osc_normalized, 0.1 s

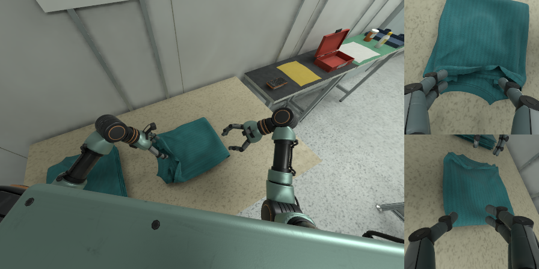R 457 -59 123, -6 71 -70, 79 46 40, 49, tips 0 -34 146, 12 33 147, -12 33 147. L 389 245 101, 25 -34 -91, -73 -68 6, 93, tips 0 58 146, 12 -51 147, -12 -52 147. Base. Head 9 57. Camera 122 12 674, 53 8 -84, 15 -99 0

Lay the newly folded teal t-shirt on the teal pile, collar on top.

[0.000, 0.001, -0.007, 0.002, -0.055, 0.054, 0.23, 0.000, 0.000, 0.000, 0.000, 0.000, 0.000, 0.000, 0.000, 0.000, 0.066, -0.009, 0.009, -0.016, 0.031, 0.065, -0.23, 0.000, -0.014, -0.003, 0.000, 0.023, 0.000, 0.000, 0.020, 0.000, 0.000, 0.000, 0.000, 0.000, 0.000]
